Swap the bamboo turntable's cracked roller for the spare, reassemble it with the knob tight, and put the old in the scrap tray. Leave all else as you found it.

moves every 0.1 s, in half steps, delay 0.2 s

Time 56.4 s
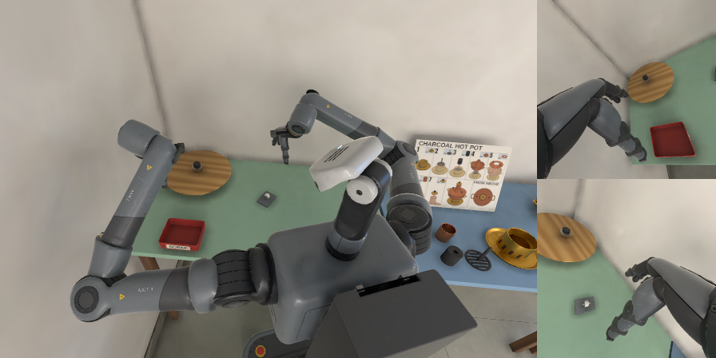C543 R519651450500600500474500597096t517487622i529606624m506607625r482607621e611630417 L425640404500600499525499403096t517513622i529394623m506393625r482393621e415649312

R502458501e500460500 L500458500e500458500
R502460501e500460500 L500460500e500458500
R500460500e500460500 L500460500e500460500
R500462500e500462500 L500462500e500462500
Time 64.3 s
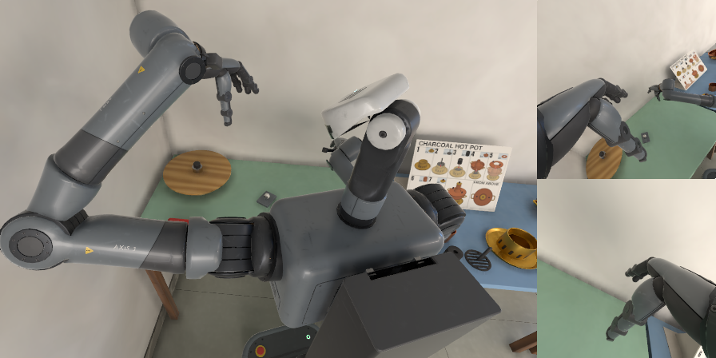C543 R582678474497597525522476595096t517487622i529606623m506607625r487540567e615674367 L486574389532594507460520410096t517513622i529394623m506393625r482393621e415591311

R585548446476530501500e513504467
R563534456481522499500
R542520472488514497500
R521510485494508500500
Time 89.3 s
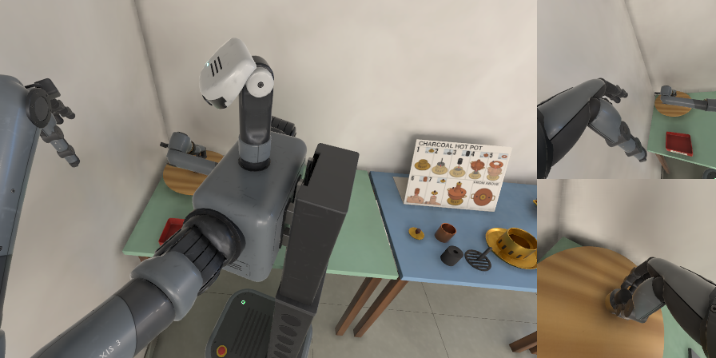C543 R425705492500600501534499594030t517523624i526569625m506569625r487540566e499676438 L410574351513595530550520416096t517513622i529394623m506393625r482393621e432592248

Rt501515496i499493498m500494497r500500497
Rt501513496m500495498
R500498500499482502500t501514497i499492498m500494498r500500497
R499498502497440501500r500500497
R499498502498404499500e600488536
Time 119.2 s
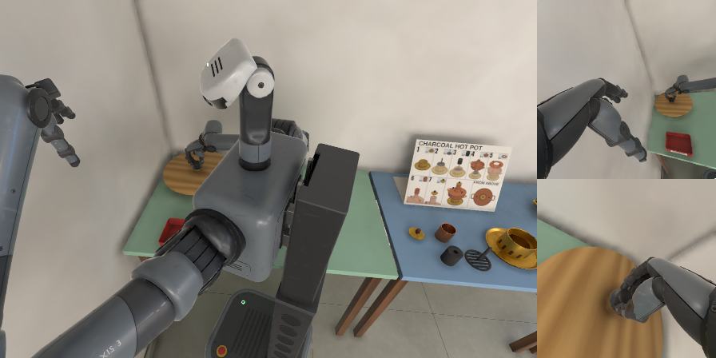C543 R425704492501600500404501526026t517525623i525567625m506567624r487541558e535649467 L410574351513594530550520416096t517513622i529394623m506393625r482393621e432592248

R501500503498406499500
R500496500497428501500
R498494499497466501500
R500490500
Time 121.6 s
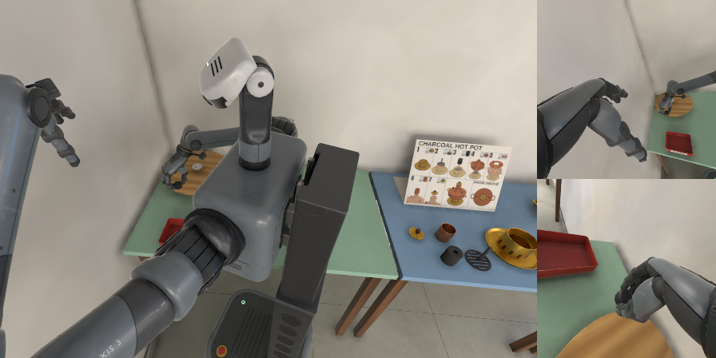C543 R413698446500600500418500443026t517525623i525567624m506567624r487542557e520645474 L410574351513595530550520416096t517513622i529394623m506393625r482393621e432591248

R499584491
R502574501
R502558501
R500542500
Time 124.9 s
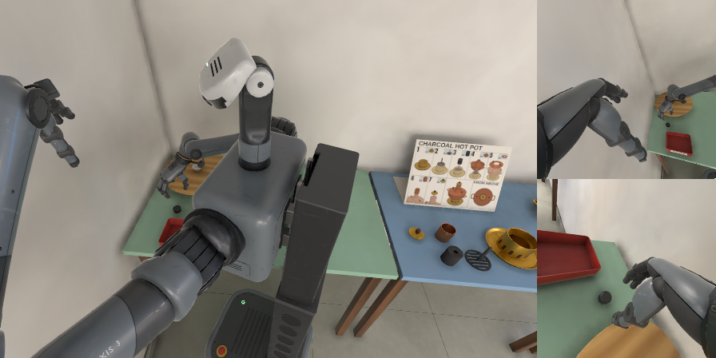C543 R413701446499600500416500446061t517508623i527585624m506586624r487540567e520647473 L410574351513594530550520416096t517513622i529394623m506393625r482393621e432592248

R528500606500518500500
R529500604501518498500
R527500604501518498500
R526500601500518500500
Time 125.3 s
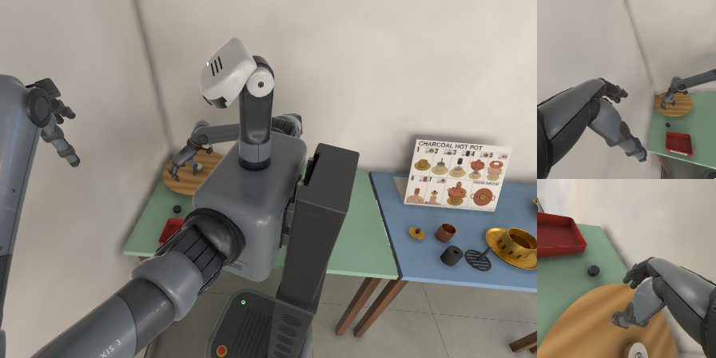C543 R420700468500600500409500458061t517508623i527585624m506586624r487540567e528640475 L410574351513594530550520416096t517513622i529394623m506393625r482393621e432592248

R524500590500516500500
R518502568502512501500
R512508544503508499500
R505506519501504498500
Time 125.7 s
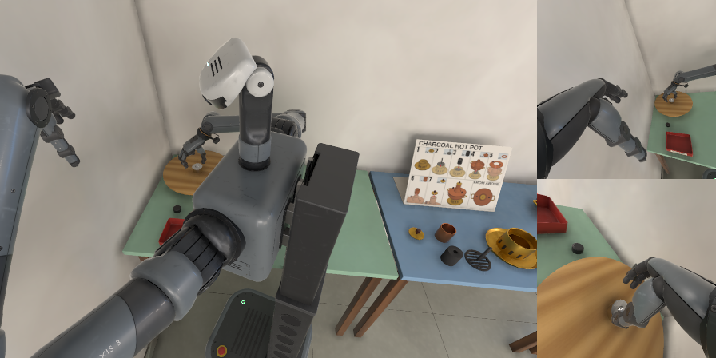C543 R425700489500600500405500469061t517508623i527585624m506586624r487540567e531636476 L410574351513595530550520416096t517513622i529394623m506393625r482393621e432592248

hold
hold
hold
R499522497
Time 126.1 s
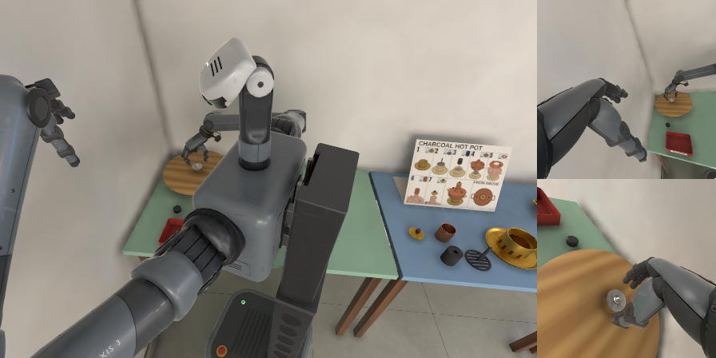C543 R426701493500600500404500472061t517508623i527585624m506586624r487540567e531636476 L410574351513595530550520416096t517513622i529394623m506393625r482393621e432592248

R495542496
R495548496
R498540499501500503500
R500524500
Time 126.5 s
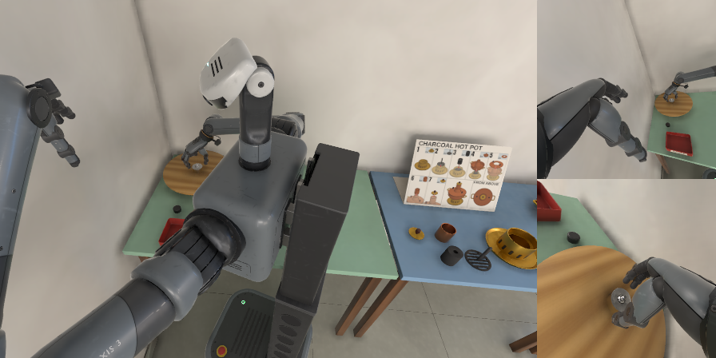C543 R425707492501600500404501472061t517508623i527585624m506586624r487540567e530638475 L410574351513595530550520416096t517513622i529394623m506393625r482393621e432592248

hold
hold
hold
Rt500503500i500496500m500497500
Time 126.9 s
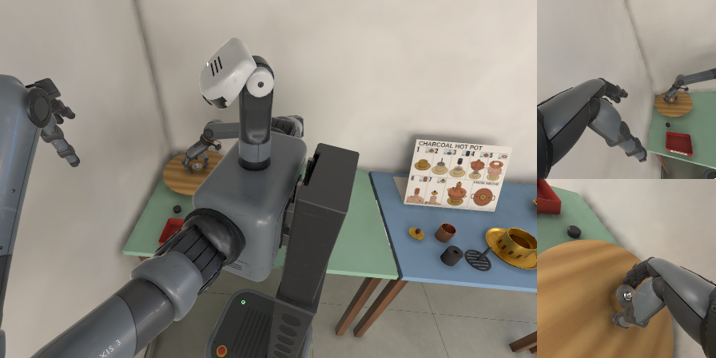C543 R425711492499600500404500472061t517508623i527585624m506586624r487540567e529641474 L410574351513595530550520416096t517513622i529394623m506393625r482393621e432592248

Rt500509500i499491500m500492500
Rt500512500i499487500m500488500
Rt500511500i499488500m500488500
Rt500510500i499489500m500488500
Rt501506499i500498500m500497499
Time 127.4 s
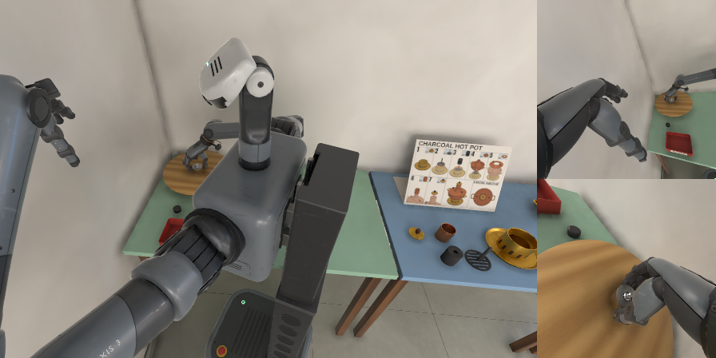C543 R425711492499600500404500472043t517517624i526576624m506577624r487540567e529641474 L410574351513595530550520416096t517513622i529394623m506393625r482393621e432592248

Rt502524494i499491498m500491496r500500497
Rt504540486i499484495m500484493
R500496500t505543484i498479494m500480492r500500497
R500480500t505543483i498476493m500477492r500500497
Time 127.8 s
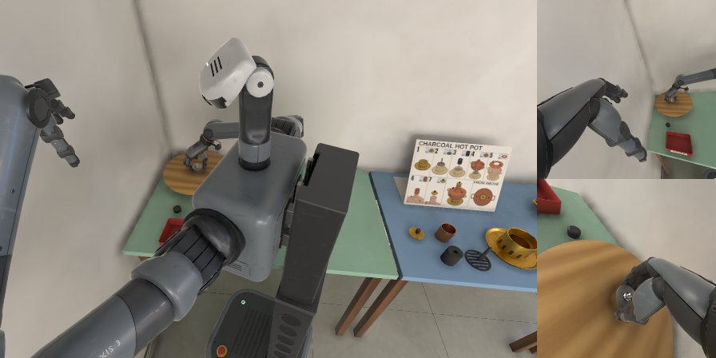C543 R425711492499600500404500472039t517518623i526574625m506575624r487540565e529641474 L410574351513595530550520416096t517513622i529394623m506393625r482393621e432592248

R498460499r500500497
R498440499t505543483r500500497
R501432496r500500497
R515434489
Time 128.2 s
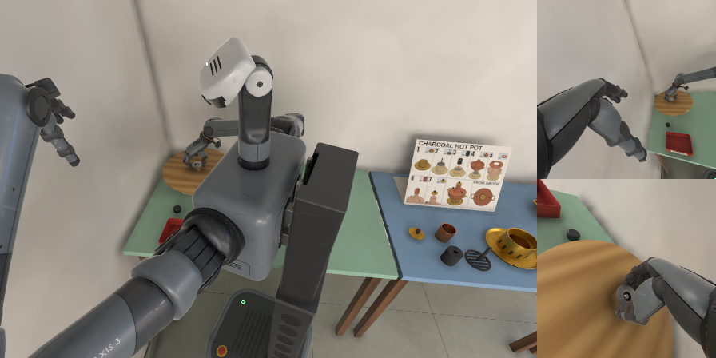C543 R425707492500600500404500472038t516520623i526574624m506575625r487540562e530639475 L409574351513595530550520416096t517513622i529394623m506393625r482393621e432592248

R531446478r500501497
R557468460498498499500
R577488447498496499500
R585496439500496500500m500476491r500501499
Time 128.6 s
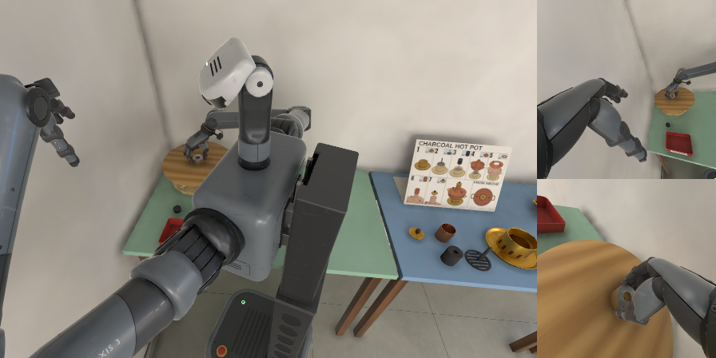C543 R429695489499600500404499472038t516520623i526574624m506575625r487541558e536632476 L409574351513595530550520416096t517513622i529394623m506393625r482393621e432592248

R579496443500496500500
R560496458
R539496473
R518496488
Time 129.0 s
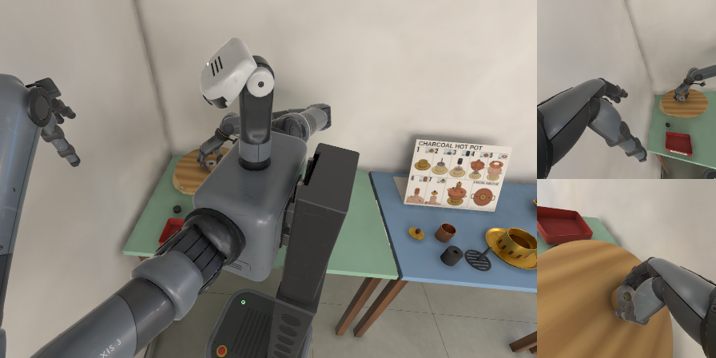C543 R447695477499600500405499469038t516520623i526574624m506575625r487542557e552625469 L410574351513595530550520416096t517513622i529394623m506393625r482393621e432591248

R506498496
hold
hold
B499500499
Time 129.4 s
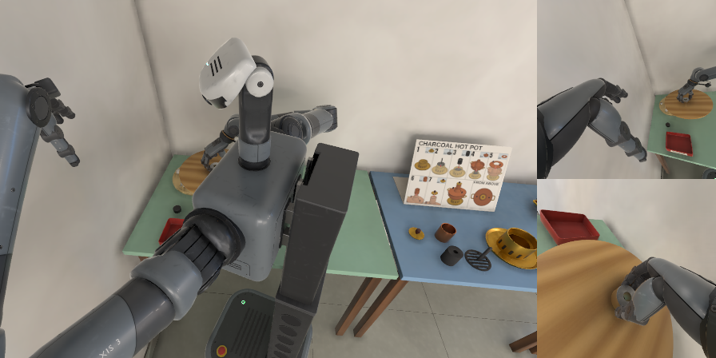C543 R451695475500600500405500469038t516520623i526573624m506575625r487542557e557625466 L410574351513595530550520416096t517513622i529394623m506393625r482393621e432592248

B495500493
B487500481
B477501465
L512496498 B468501451
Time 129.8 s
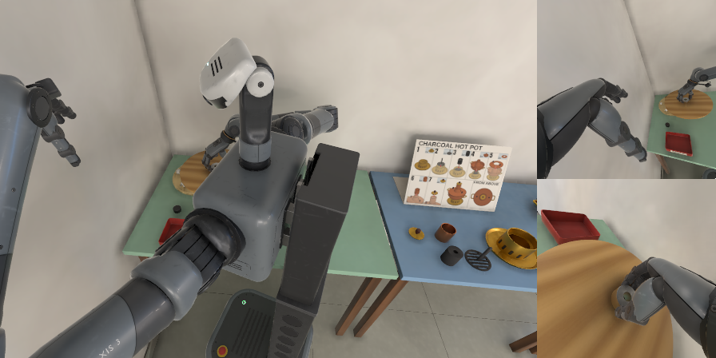C543 R453695475500600500405500470038t516520623i526574624m506575625r487542557e558625465 L410574352513595530549520415096t517513622i529394623m506393625r482393621e432592248

R512494498 B461502441
B455503434
Rt507543483r500501499 L501500496 B451503427
B448504426
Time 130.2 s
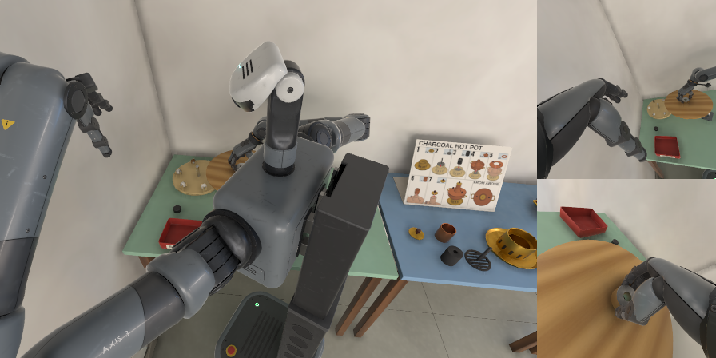C543 R485695476500600500401500485038t516520623i526573624m506575625r487542557e584625453 L425574360517595528536520409096t517513622i529394623m506393625r482393621e431591254

B448504426
B449504427
B453503433
B457503440
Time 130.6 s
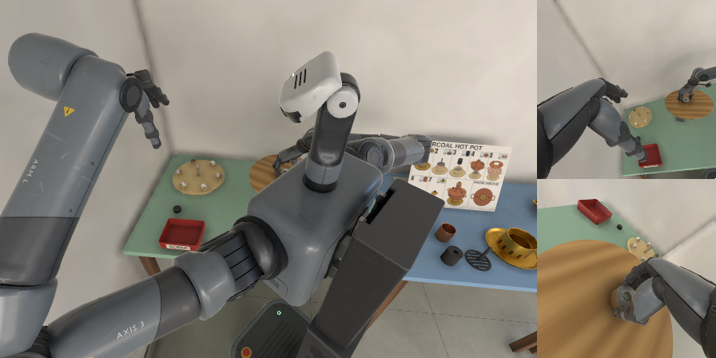C543 R534695467500600500400500507038t517519624i526574624m506575625r486543556e624625423 L449574368523595523514520403096t517513622i529394623m506393625r482393621e430591263

B464502449
B472502460
B481501474
R494496504 L493502501 B490501487
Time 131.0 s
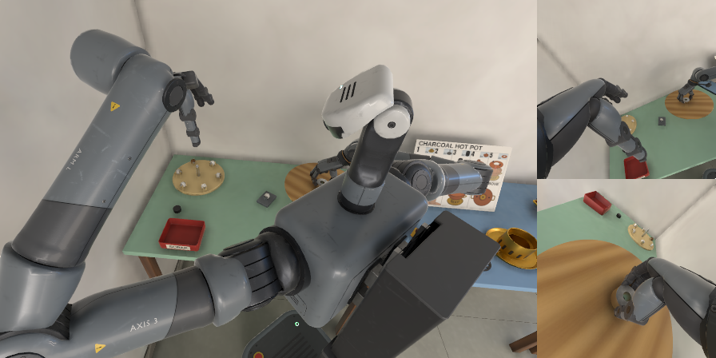C543 R569695453499600500403499525038t517519624i526573624m506574625r486543556e652625391 L468574370527595519497520402096t517513622i529394623m506393625r482393621e431591271

R492496503
L493502501
hold
hold
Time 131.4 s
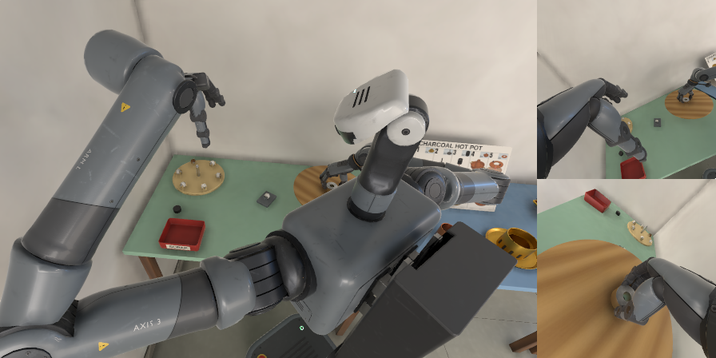C543 R575695449499600500404499528038t517519624i526574624m506574625r486543556e658625382 L472574370527595518494520402096t517513622i529394623m506393625r482393621e432591273

hold
R499492519 B500500500
R493494545
R486498572
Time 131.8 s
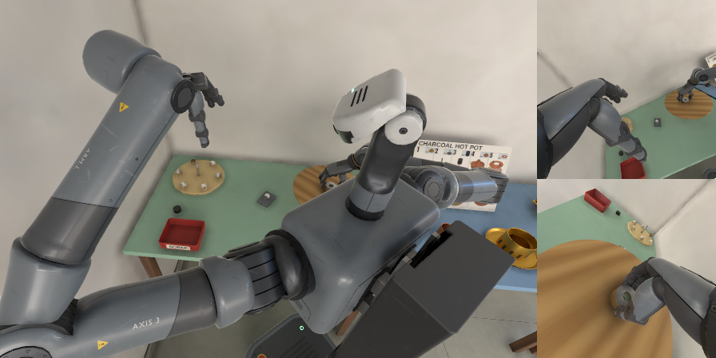C543 R575695450500600500404500528038t517519624i526574624m506574625r486543556e658625382 L472574370527595518493520402096t517513622i529394623m506393625r482393621e432592273

R486508583500498500500
R491532565
R495560533
R499576508
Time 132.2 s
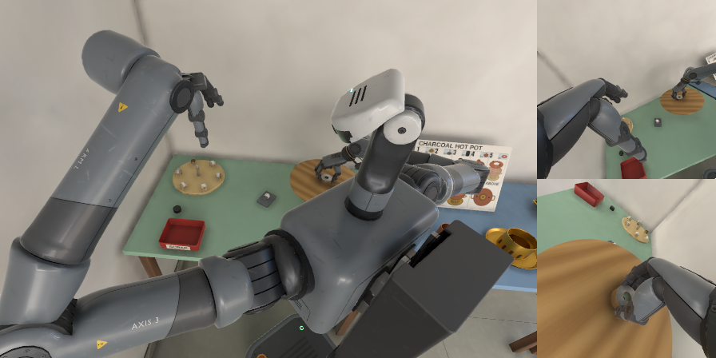C543 R572697465500600500404500527038t517519624i526574624m506574625r486543556e653627393 L471574370527595518494520402096t517513622i529394623m506393625r482393621e432592273

R500574500
R501564498
R499550497
R499534497
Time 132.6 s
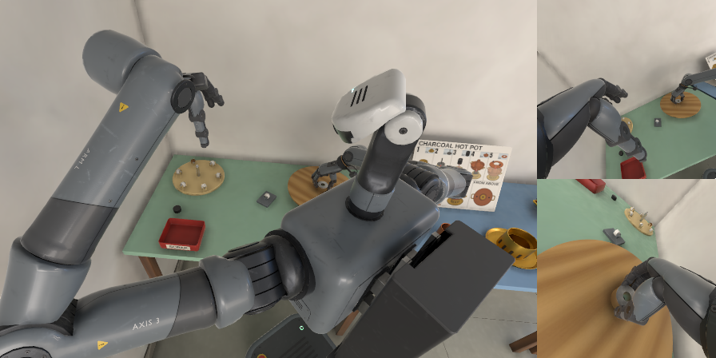C543 R572713468499600500404500527038t517519624i526573624m506574625r486543556e648636397 L472574370527595518494520402096t517513622i529394623m506393625r482393621e432592273

R499520497
R501506498
hold
hold
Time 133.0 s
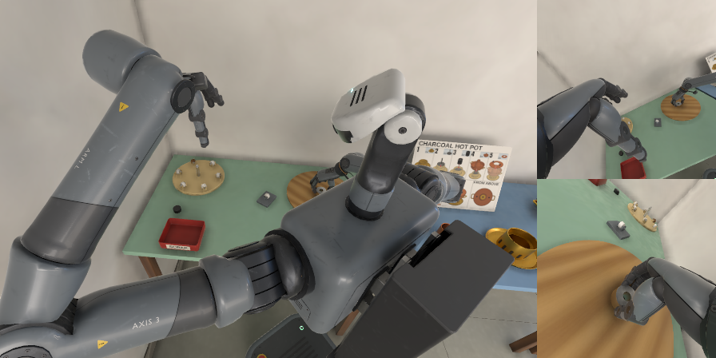C543 R572721468499600500404499527038t517519624i526573624m506574625r486543556e645641397 L472574370527595518494520402096t517513622i529394623m506393625r482393621e432592273

R501498498
R501502498t503534489i499482496m500482494
Rt501512498i500494499m500494499
R501500498t500499500i500501500m500501500
Rt500499500i500501500m500501500
Rt500499500i500502500m500502500
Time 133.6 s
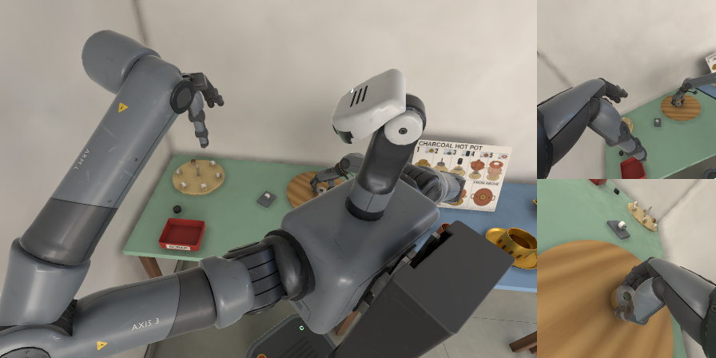C543 R572721468499600500404499527039t517519624i526574625m506575625r486543556e645641397 L472574370527595518494520402096t517513622i529394623m506393625r482393621e432592273

Rt500499500i500502500m500502500
Rt500495500i501505500m500505500r500499502
Rt500489499i501511500m500510499r500499505
Rm500510500r500499505
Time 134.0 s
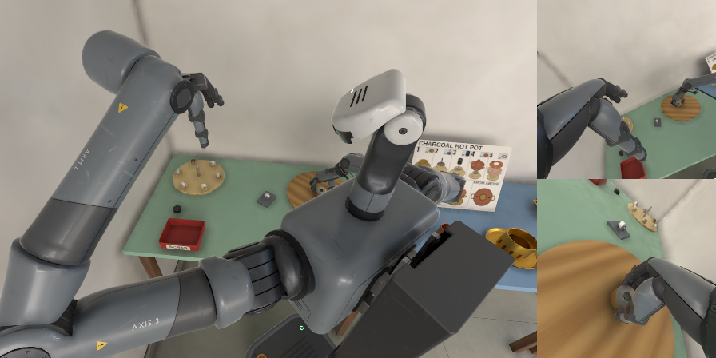C543 R572721468499600500404499527045t517516624i526577625m506578625r486543556e645641397 L472574370527595518494520402096t517513622i529394623m506393625r482393621e432592273

Rt500494500i501506500m500505500r500499505
Rt500499500i500501500r500499505
Ri500499500m500499500r500499505
hold
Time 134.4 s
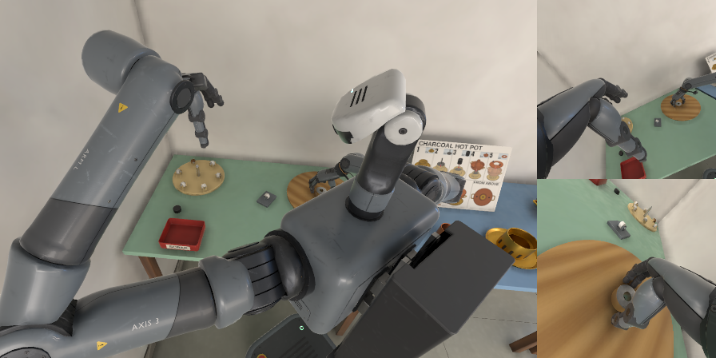C543 R572721468499600500404499527064t517506623i527587625m506587625r487541562e645641397 L472574370527595518494520402096t517513622i529394623m506393625r482393621e432592273

R500498500
R500494500
R500476500
R500458500
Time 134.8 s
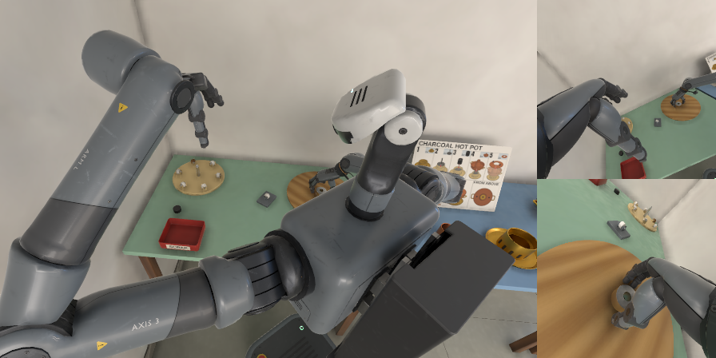C543 R572721468499600500404499527063t517507623i527586625m506587625r487541566e645641397 L472574370527595518494520402096t517513622i529394623m506393625r482393621e432592273

R500452500
R498460499
R500476500
hold
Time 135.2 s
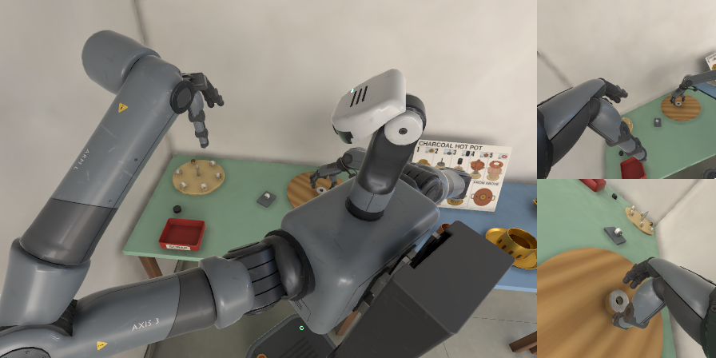C543 R572712468499600500404499527063t517507623i527586625m506587625r487541566e648637396 L472574370527595518494520402096t517513622i529394623m506393625r482393621e432592273

hold
R500500500
hold
Rt500498501i500503501m500494498
Rt500492501i501509501m500478490
Rt500485500i501515500m500465473
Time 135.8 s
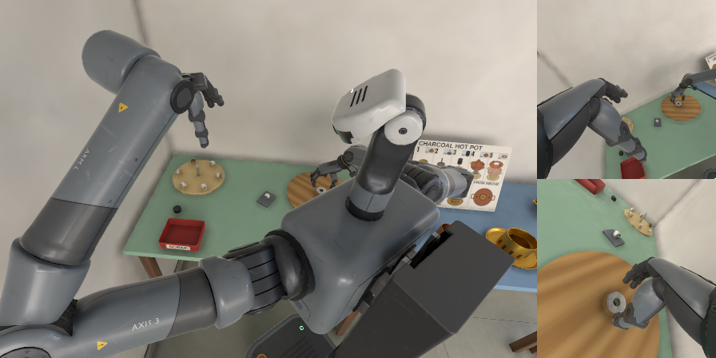C543 R572710468499600500404499527063t517507623i527586625m506587625r487541566e648636397 L472574370527595518494520402096t517513622i529394623m506393625r482393621e432592273

Rt500484498i501515498m500465461
Rt500488498i501510498m500479462
hold
hold
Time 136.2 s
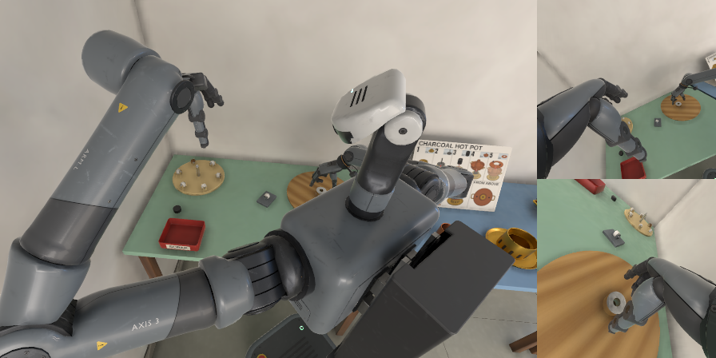C543 R572710468499600500404499527066t517493624i529601625m506551599r487541566e648636397 L472574370527595518494520402096t517513622i529394623m506393625r482393621e432592273

Rm500500497
R500496500t500502501i500497501
R500478500t500507502i499492502
R495460502t500513502i499489501
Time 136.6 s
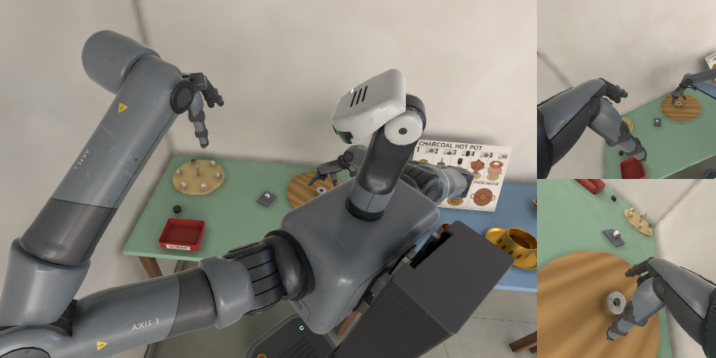C543 R572710468499600500404499527070t517487622i529606624m506544576r487541566e648636397 L472574370527595518494520402096t517513622i529394623m506393625r482393621e432592273

R472450515506500500500t500513501i499488500
R449452529512498498500i499490499
R429470542516498498500i499489500
R415490550520498499500i499488500
